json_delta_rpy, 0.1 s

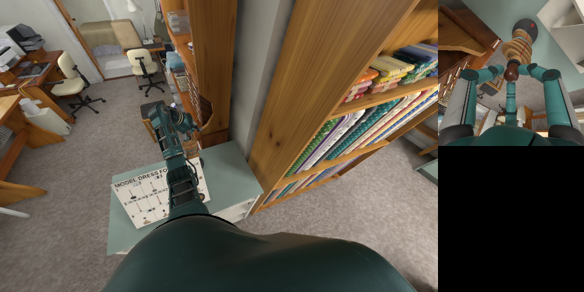R 655 -93 1101, 24 -9 -97, -14 98 -12, 30, tips 0 -24 152, 20 12 151, -20 11 152. Base. Head -24 52. Camera 99 -30 1682, 56 -25 -79, -41 -91 0

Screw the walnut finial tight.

{"arm": {"position": {"x": -0.1, "y": 0.0, "z": -0.6}, "rotation": {"roll": -0.1, "pitch": 0.1, "yaw": 10.0}, "grip": 0.22, "index": {"index_x": 0.4, "index_y": 1.2, "index_z": 1.2}, "middle": {"middle_x": -0.7, "middle_y": 1.0, "middle_z": 1.0}}}
